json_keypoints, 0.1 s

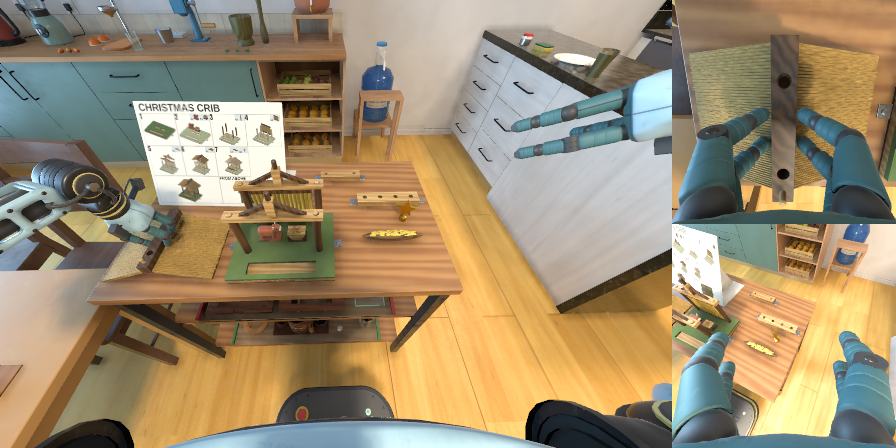R 442 -333 371, 69 32 -64, 42 -91 0, 112, tips 19 -66 131, 19 66 131, -19 66 131, -19 -66 131. L 497 436 69, 21 0 -98, 0 -100 0, 28, tips 19 21 132, 19 -23 131, -19 -23 131, -19 23 131. Base. Head -2 50. Camera 130 -2 540, 64 -2 -77, -3 -100 0
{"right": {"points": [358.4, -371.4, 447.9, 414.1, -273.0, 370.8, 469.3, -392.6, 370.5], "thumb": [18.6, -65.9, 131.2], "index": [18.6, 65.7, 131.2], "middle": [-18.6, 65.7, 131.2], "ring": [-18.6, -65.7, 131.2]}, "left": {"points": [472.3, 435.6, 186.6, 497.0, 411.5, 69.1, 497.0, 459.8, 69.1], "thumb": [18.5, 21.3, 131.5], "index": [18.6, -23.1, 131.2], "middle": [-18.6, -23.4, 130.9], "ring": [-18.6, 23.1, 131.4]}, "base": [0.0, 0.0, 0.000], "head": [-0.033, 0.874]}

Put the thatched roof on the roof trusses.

{"right": {"points": [358.3, -371.6, 447.8, 414.1, -273.1, 370.8, 469.3, -392.7, 370.4]}, "left": {"points": [472.1, 435.9, 182.5, 496.9, 422.0, 65.1, 496.9, 449.9, 65.1], "thumb": [18.5, 18.0, 131.5], "index": [18.6, -17.3, 131.2], "middle": [-18.6, -16.4, 130.9], "ring": [-18.6, 17.4, 131.3]}, "base": [0.0, -0.2, 0.000]}
